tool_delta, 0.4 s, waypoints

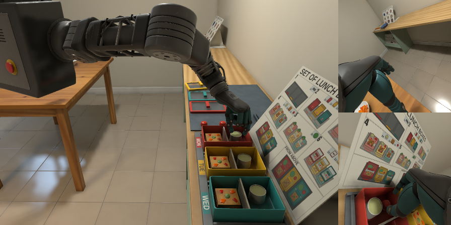R 222 422 701, 5 97 -22, 70 -19 -69, 19, tips 15 23 125, 15 71 126, 6 44 70, -10 41 63. L -632 258 1332, 0 100 0, -49 0 -87, 96, tips 15 12 123, 21 -106 124, 4 -106 125, -13 -107 122. Base. Camera 495, -1 44 90, 100 3 0

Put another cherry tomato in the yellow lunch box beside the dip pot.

R547438462498503485501t500499500i500499500m500500503r500500503 L500500500 B500500500
